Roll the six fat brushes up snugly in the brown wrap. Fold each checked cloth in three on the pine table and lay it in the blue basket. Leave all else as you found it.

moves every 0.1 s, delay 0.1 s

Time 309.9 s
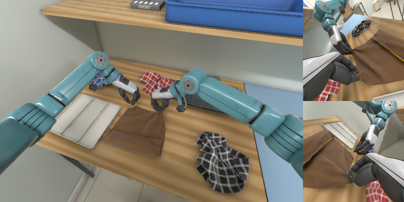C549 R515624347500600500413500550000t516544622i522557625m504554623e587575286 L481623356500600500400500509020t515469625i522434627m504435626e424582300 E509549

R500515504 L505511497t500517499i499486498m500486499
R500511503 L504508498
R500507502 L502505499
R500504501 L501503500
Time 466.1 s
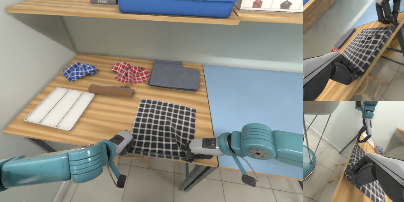C549 R545633296501600506405499532000t516541623i521556625m504556625e629563256 L482633302501600506461505408000t514456623i520445625m504448623e399594269 E509549

L500503496
R500501499 L499501499
hold
L500500500
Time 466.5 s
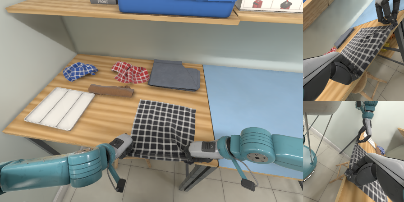C549 R545633295501600506405499532000t516541623i521556625m504556625e629563256 L481634301501600505461505408000t514456623i520445625m504448623e398594268 E509549

hold
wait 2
R500499501499500501500 L500498502
R501496502 L501496504499500500500
R501493503499500500500 L501493506
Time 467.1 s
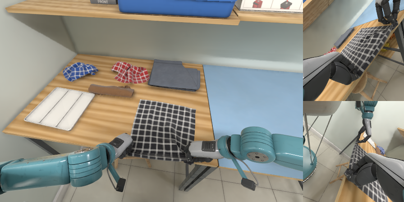C549 R545633296500600505405499532000t516541623i521556625m504556625e629563256 L482633302501600505461505408000t514456623i520445625m504448623e399594269 E509549

R501490504498500500500 L501490508498500500500
R501488506 L502487510498500500500
R501488507498499501500 L502486512498500500500
R501488507498499500500 L502486512498500501500
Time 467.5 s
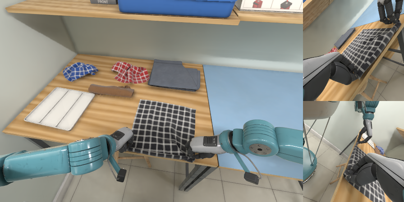C549 R546628298500600502405499532000t516541623i521556625m504556625e629560257 L482628306501600502461502408000t514456623i520445625m504448623e400592273 E509549

R501487507498500500500 L502486513
R501487508500500500500 L502487513
R502488509501500500500 L502487513e503494513
R502490509502500500500 L502488513501500499500
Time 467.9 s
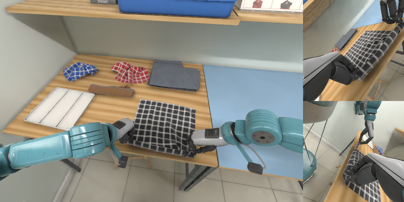C549 R546622301500600502405499532000t516541623i521556625m504556625e629558258 L483622311500600501461501408000t514456623i520445625m504448623e402591278 E509549

R501491510503500500500 L502488513503500499500
R501494511504500499500 L502490514503500500500
R502497512504500499500 L502493515503500500500
R503500513504500499500 L503497516504500499500
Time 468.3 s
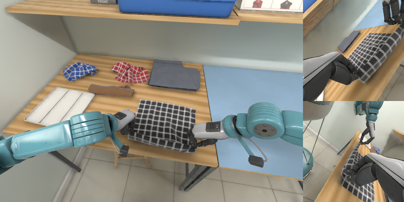C549 R547620307501600507405499532000t516541623i521556625m504556625e629557259 L484618319501600506461506408000t514456623i520445625m504448623e404589281 E509549

R502502513504500500500 L503500516504500499500
R502504513504500500500 L503503517504500499500
R502505513504500499500 L503505517505500499500
R502507512504500499500 L502507516505500500500
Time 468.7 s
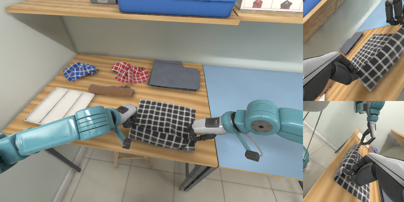C549 R548622313502599513405498531000t516541623i521556625m504556625e628557260 L486619326502599512461512409000t514456623i520445625m504448623e405589282 E509549

R502508511504500499500e497501504 L501509514504500500500
R501509510503500500500 L502511514503500499500
R502509511503500500500 L502512514503500499500
R502511510503500499500 L502512513504500499500
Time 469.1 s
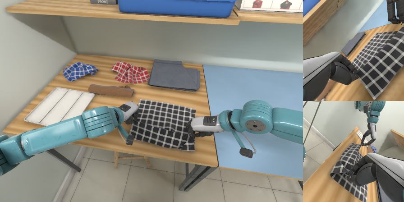C549 R549625317502599517405496531000t516541623i521556625m504556625e627559262 L486623332503599516461516409000t514456623i520445625m504448623e405591281 E509549

R502511510 L502512512
R501511509501500500500 L502513512502500500500
R501511509 L502514511
R501511508 L502514510
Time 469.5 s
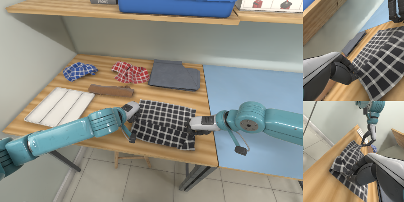C549 R550630321502598519405496531000t516541623i521556625m504556625e625561264 L487629337503598520461519410000t514456623i520445625m504448623e407592281 E509549

R501509507 L501512508e502500502
R501507505 L501509506
R501505503 L501505504
L500502502
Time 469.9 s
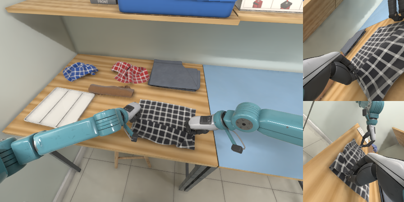C549 R550633323502598519405496531000t516541623i521556625m504556625e624562265 L488633339503598520461519410000t514456623i520445625m504448623e408593281 E509549

hold
L500500500
hold
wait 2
R502500503 L500501501
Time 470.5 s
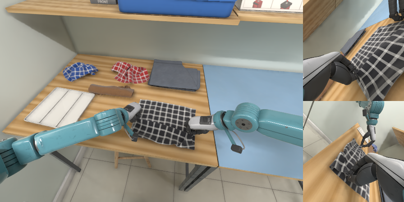C549 R550633323502598519405496531000t516541623i521556625m504556625e623562265 L488633340503598520461519410000t514456623i520445625m504448623e408593281 E509549

R505501505 L500502502
R506502506 L500502503
R506502506
R503501504 L500500501
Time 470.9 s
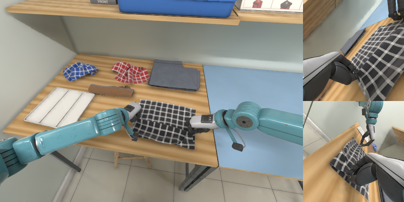C549 R552634326502598519405496531000t516541623i521556625m504556625e623562265 L488634340503598520461519410000t514456623i520445625m504448623e408593282 E509549

L500500501
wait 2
Ri499495498
Rt499501499i500499499m500501499 Lt502494497i500506497m500498500
Rt499491501i500507500m500508500 Lt501509501i501495500m500489502
Rt499484501i500512500m500512500 Lt501519502i501487501m500484502
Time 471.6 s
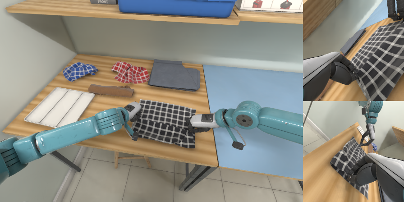C549 R552634326502598519405496531003t516540623i521558625m504558625e623562265 L488634341503598520461519410000t514457622i521444624m504444624e408593282 E509549

Rt499484501m500511501 Lt501520502i501486501m500486501
Rt500490500i500507500
Lt500505500i500497500m500497500
hold
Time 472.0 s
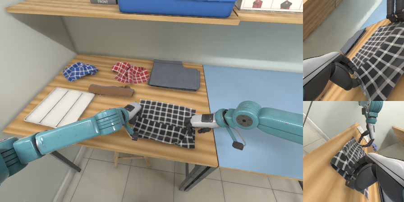C549 R552634326502598519405496531029t515525624i521569625m504569625e623562265 L488634341503598520461519410030t515476624i521431625m504431625e408593282 E509549

hold
hold
hold
R500495501t500495500i500505500m500505500 L500499500t500505500i500495500m500495500
R500490503 L500497501
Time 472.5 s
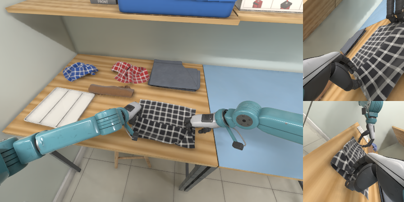C549 R552632326502598519405496531034t515522624i521572625m504572626e623562265 L488633341503598520461519410035t515478624i521428625m504428625e408593282 E509549

R501484505500502500500 L500494502
R502482506500504500500 L501492502
R502486508499507501500 L501490502
R502492508498511502500 L501490503
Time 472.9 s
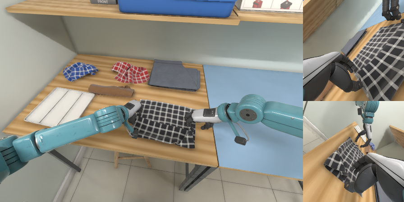C549 R553626329503598518408496539039t515520624i521574625m504574625e624560266 L488630342503598520461519410040t515481624i521426625m504426625e409592283 E509549

R502497508497514502500e500497502 L500490505499499500500
R502498508498514502500 L501491506
R502498509498514501500 L501493507498499500500
R503498508498515501500 L501494507497498500500
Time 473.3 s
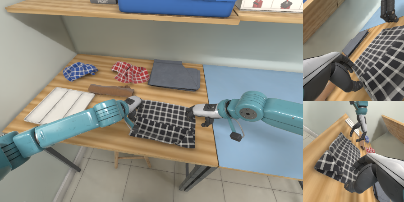C549 R554625332504599514417495555039t515520624i521574625m504574625e624559266 L488626344503598518462518409040t515481624i521426625m504426625e410590285 E509549

R503498508498515502500 L501495509497498500500
R502498508498514502500 L501497510497498500500
R502498508497514502500 L501497510496497500500
R503498508497515502500 L500498510496497501500
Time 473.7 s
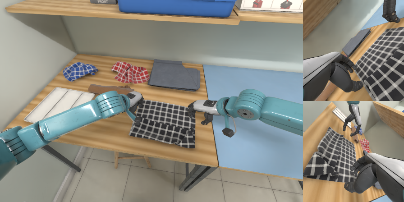C549 R555624336503600509433496574039t515520624i521574625m504574625e623561267 L489625348502599512466512407040t515481624i521426625m504426625e413589289 E509549

R503498508498515502500 L500498511497497501500
R503498508498514501500 L501498510497497500500
R502498508498514501500 L501497510496497500500
R502498508498515502500 L501497510496497500500
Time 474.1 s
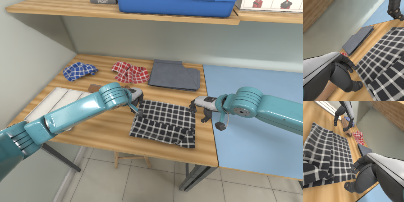C549 R556623339503600505448497585039t515520624i521574625m504574625e621563268 L489624352501600507469507405040t515481624i521426625m504426625e416588292 E509549

R503498508498515502500 L500498511497497500500
R503498508498514501500 L500498510497497500500
R502498507498513501500 L501498509496498500500
R502499506498511501500e496499505 L501498508497498500500
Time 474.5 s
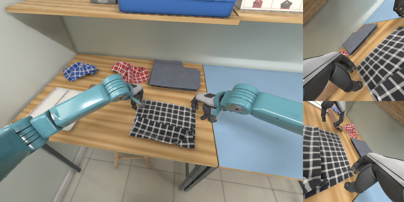C549 R557623342501600502467499594039t515520624i521574625m504574625e619565270 L489623356501600502473502404040t515481624i521426625m504426625e419587295 E509549

R502499505499508501500 L500498506
R501499504499506501500 L500499504499499500500
hold
R500500500
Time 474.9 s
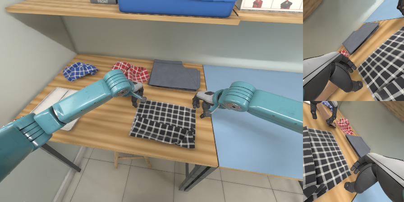C549 R558622343500600500476500597039t515520624i521574625m504574625e618564271 L489622358501600500475500403040t515481624i521426625m504426625e421586296 E509549

hold
hold
R500501501500501500500t500502500i500498500m500498500 L500501502t500498500i500502500m500502500
R500502502500503500500t500505500 L501503503t500495500i500503500m500501500
R499503504501505500500t500502500 L502504506500499501500t500498500i500502500m500502500
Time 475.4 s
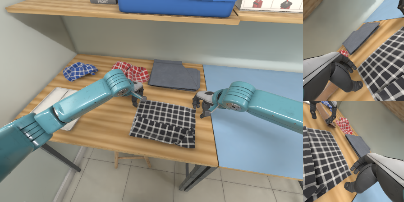C549 R558623344500600500479500598035t515522624i521572625m504572625e617565271 L489623359501600500475500403036t515478624i521428625m504427625e421586296 E509549

R499504506501507500500t500505499i500497499m500498499 L501506508t500495499i500504499
R499506508500509500500t500499500i500499500m500499500 L502507510501499500500t500501500i499500500
R499507508500510500500 L502508511501498500500i500499500
R499507508501510499500i500501501 L502509512e506498504
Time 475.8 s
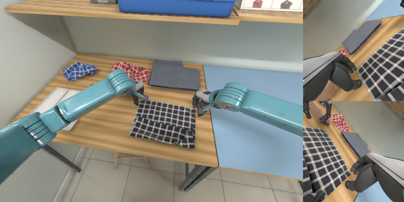C549 R557625347500600501492499600034t515523624i521571625m504571625e614567273 L490626363500600501477501403035t515478624i521429625m504428625e424587297 E509549

R500507508501511499500m500501500 L502509512500498500500
R499507508501511500500 L502509511
R499508508501510500500 L501509509501499500500
R499508508501509500500 L501510506
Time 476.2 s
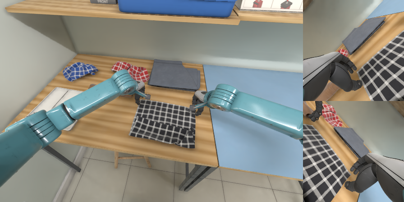C549 R557629350501600502507498600035t515522624i521572626m504572625e610570276 L491630368500600501479501402035t515478624i521428625m504428625e427586298 E509549

R499509507501509500500 L501512504
R499513505500506500500 L501512502
R499516502500503500500 L500512501500499500500
R500514500 L500509500
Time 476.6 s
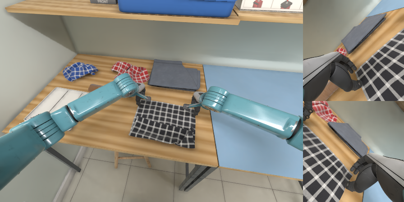C549 R557633352501600502515498599035t515522624i521572626m504572625e606574277 L491635368500600501480501402035t515478624i521428625m504428625e429588298 E509549

R500510500e498501500 L500506500
R500505500
hold
hold
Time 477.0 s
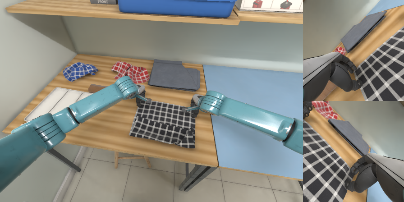C549 R557636352501600502515498599035t515522624i521572626m504572625e605574277 L491636368500600501480501402035t515478624i521428625m504428625e429588297 E509549

R500501500 L500501499
R499502500 L500502498
R499503499 L500503499
R500504499 L500503500
L500504500
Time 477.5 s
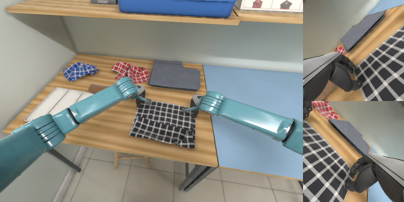C549 R556637352500600502515498599034t515523624i521572626m504572625e605575277 L491637368500600502480502402035t515478624i521428625m504428625e429589297 E509549

R500505500 L500505500
hold
R500504500t501499501
hold
hold
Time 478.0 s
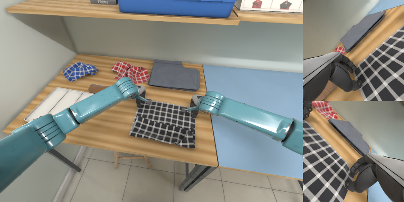C549 R556637353500600502515498599035t514522624i521572626m504572625e605575278 L491637368500600501480501402035t515478624i521428625m504428625e429589297 E509549

Rt501502500i500497500m500499500 Lt501498500i500501500
R500504499t501508498i500493498m500497499 L500504499t501491499i500506499m500503499
R500504498t502514497i500490498m500495499 Lt502484497i500510498m500505499
R501504499 Lt502482496i499511498m500506499
Rt502512497i500493498m500495499 L499504500t501486496i499508498m500506499
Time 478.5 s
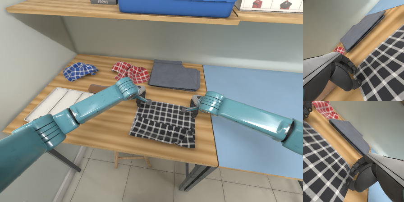C549 R556637352500600502515498599020t515531622i521564624m504569624e605575277 L491637368500600501480501402020t516468622i521435624m504432624e429589297 E509549

R501503499t501507499i500495499m500496499 L499503499t500494498i500505499
Rt500501500i500498500m500498500 Lt499514504i501492503m500497502
R500503499t499496502i500501501 L500503499i501489503m500495502
R500500500m500499501 L500501500i501488503m500494503
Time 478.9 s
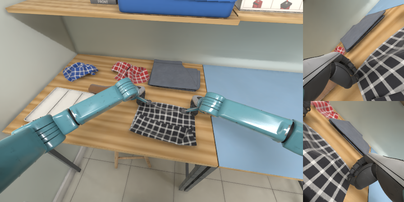C549 R556637352501600503515497599008t517538621i521559623m504565624e605575277 L491637368500600502480502402014t516466622i521438624m504435624e429589297 E509549

Lt499508502i500490502m500495502
Rt500499501i500500501 Li500493501m500497501
Rm500499500 L499503500t500505501
Ri500499500m500499500 Li500498500
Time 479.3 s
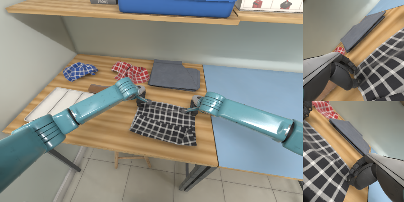C549 R556637352501600502515498599010t516536622i521560624m504564624e605575277 L491637368500600502480502402031t515474625i521427626m504430626e429589297 E509549

Li500501500
Rt499500500i500498500m500498500 Lt500497500i500505500m500504500
R500500499t500506498i500495499m500496499 L500501498t500495500i500508499m500506499
R499497498t501513496i499491497m500495499 L499499496500500500500i500509499m500507499
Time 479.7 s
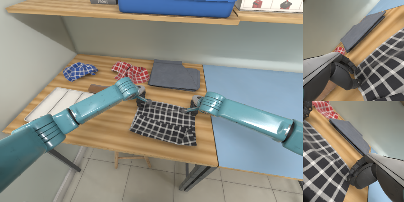C549 R556637351501600502515498599004t516539622i521556624m504560624e605575277 L491637367500600502480501402024t515472625i521433626m504434626e429589297 E509549

R498493496i499492497m500495499 L499495495t500495499i500508499m500506499
R498489494t501510496i499493497 L499490493t500495500m500505500
R498488492501500500500t501510496i500492497m500497499 L499487492501500500500i500505500m500505500
R498487491502500500500t501511496 L499486491502500500500t500497500i500504500m500505500
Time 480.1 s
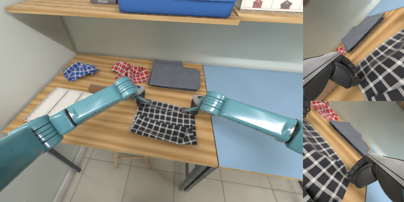C549 R555632349501600503515497599000t516541622i521556624m504557623e607574276 L491632364500600503480503402011t515467625i521440625m504441625e427589296 E509549

R499486491502500500500i500491497 L499486491502500499500t500495500i500504500m500505500
R498485492503500500500m500498499 L499486491503500499500t500495500i500505500m500505500
R499485492503500499500t501511496i499490497 L499486491503500500500t500495500i500505500m500505500
R499486491503500499500m501497500 L498486491503500500500t500495500i500505500m500505500
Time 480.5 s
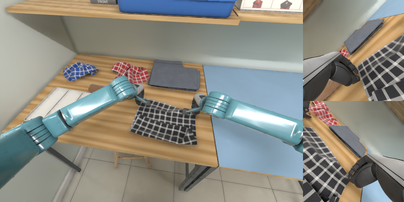C549 R555627346501600507515493599000t516541622i521556624m504556623e610573274 L491627361501600507480507402002t515462625i521445625m504446625e423589295 E509549

R498487490504500500500 L498487490504500499500t500495500i500505500
R498488489504500499500t501512495i500489496 L498488488504500499500t500494498i500504499m500502499
R498490487504500499500t501513495m500497499e506497496 L498490486505500499500t501487495i499509496m500505498
R498491486505500499500e506498495 L498491486505500500500
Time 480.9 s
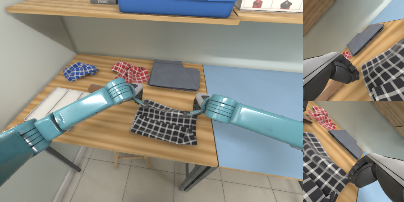C549 R554621340502599514515486598000t516541622i522556624m505555624e613572272 L490621355502599514480515403000t515457624i521449625m504450625e419590292 E509549

R498492485506500499500e506500494 L498492485505500499500t501497499i499503499m500501500
R497493485505500499500 L498492485505500499500
R498493486505500499500t501513495 L498493486505500499500i500503499
R498494488504500500500 L498494488504500500500t500497499i500503499
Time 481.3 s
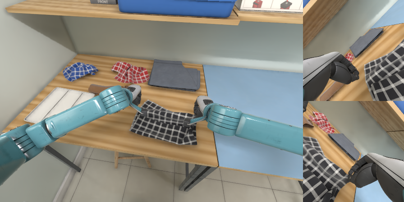C549 R553618335503598521515478596000t516541622i522556625m504555624e615572270 L489618350503598521480521404000t515458624i521448625m504450625e415591289 E509549

R498496492503500500500 L499496491503500500500
R499497495 L499498494502500500500
R500499498501500499500
hold
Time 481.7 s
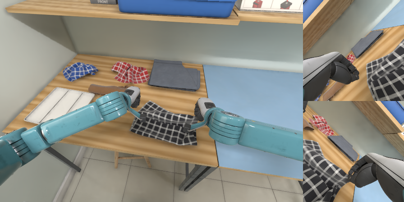C549 R553616333504597525515475596000t516541622i522556625m504555624e616573269 L488617348504597524480524405000t515458624i521448625m504450625e414592287 E509549

R500501500500500500500
hold
Lt501498499i500502499
L501500502500501500500t500504500i500496500m500494500e499496503
L503501504499503500500t500514501i501486501m500483502
